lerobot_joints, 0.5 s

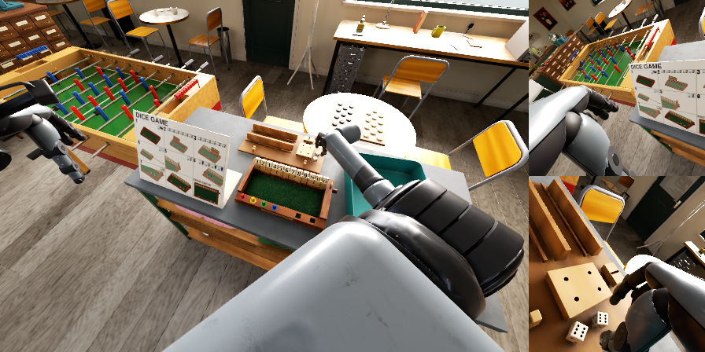R joints -5 40 11 80 32 -47 14, 485 -617 50, 3 -1 -100, 90 -44 3, 22, tips 17 20 123, 26 73 125, 6 44 75, -13 40 67. L joints 60 65 -39 134 61 -98 72, 516 123 437, 0 0 -100, -100 0 0, 96, tips 17 13 122, 29 -106 123, 6 -107 125, -18 -107 121. Torso joints 801. Base. Head -34 54. Camera 110 -41 707, 49 -33 -81, -56 -83 0
{"right_j1.pos": -4.9, "right_j2.pos": 39.7, "right_j3.pos": 11.0, "right_j4.pos": 80.1, "right_j5.pos": 31.7, "right_j6.pos": -46.6, "right_j7.pos": 13.9, "right_grip.pos": 23, "right_thumb_x.pos": 16.9, "right_thumb_y.pos": 19.7, "right_thumb_z.pos": 123.4, "right_index_x.pos": 25.9, "right_index_y.pos": 72.7, "right_index_z.pos": 124.8, "right_middle_x.pos": 5.6, "right_middle_y.pos": 43.6, "right_middle_z.pos": 75.3, "right_ring_x.pos": -13.1, "right_ring_y.pos": 40.0, "right_ring_z.pos": 67.2, "left_j1.pos": 60.2, "left_j2.pos": 64.8, "left_j3.pos": -38.8, "left_j4.pos": 133.9, "left_j5.pos": 61.4, "left_j6.pos": -97.6, "left_j7.pos": 72.2, "left_grip.pos": 100, "left_thumb_x.pos": 16.9, "left_thumb_y.pos": 12.7, "left_thumb_z.pos": 122.0, "left_index_x.pos": 29.1, "left_index_y.pos": -106.0, "left_index_z.pos": 123.5, "left_middle_x.pos": 5.6, "left_middle_y.pos": -106.9, "left_middle_z.pos": 124.6, "left_ring_x.pos": -18.0, "left_ring_y.pos": -107.0, "left_ring_z.pos": 121.0, "t1.pos": 801.4, "forward.pos": 0.0, "left.pos": 0.0, "turn_left.pos": 0.0, "pan.pos": -34.0, "tilt.pos": 54.0}

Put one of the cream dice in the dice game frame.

{"right_j1.pos": -3.9, "right_j2.pos": 38.3, "right_j3.pos": 9.9, "right_j4.pos": 76.9, "right_j5.pos": 31.3, "right_j6.pos": -43.7, "right_j7.pos": 13.2, "right_grip.pos": 3, "right_thumb_x.pos": 16.9, "right_thumb_y.pos": 32.5, "right_thumb_z.pos": 122.5, "right_index_x.pos": 23.9, "right_index_y.pos": 57.8, "right_index_z.pos": 124.1, "right_middle_x.pos": 5.6, "right_middle_y.pos": 43.6, "right_middle_z.pos": 74.3, "right_ring_x.pos": -13.1, "right_ring_y.pos": 40.0, "right_ring_z.pos": 66.2, "left_j1.pos": 60.2, "left_j2.pos": 64.8, "left_j3.pos": -38.8, "left_j4.pos": 133.9, "left_j5.pos": 61.4, "left_j6.pos": -97.6, "left_j7.pos": 72.2, "left_grip.pos": 100, "left_thumb_x.pos": 16.9, "left_thumb_y.pos": 12.7, "left_thumb_z.pos": 122.0, "left_index_x.pos": 29.1, "left_index_y.pos": -106.0, "left_index_z.pos": 123.5, "left_middle_x.pos": 5.6, "left_middle_y.pos": -106.9, "left_middle_z.pos": 124.6, "left_ring_x.pos": -18.0, "left_ring_y.pos": -107.0, "left_ring_z.pos": 121.0, "t1.pos": 801.4, "forward.pos": 0.0, "left.pos": 0.0, "turn_left.pos": 0.0, "pan.pos": -34.0, "tilt.pos": 54.0}
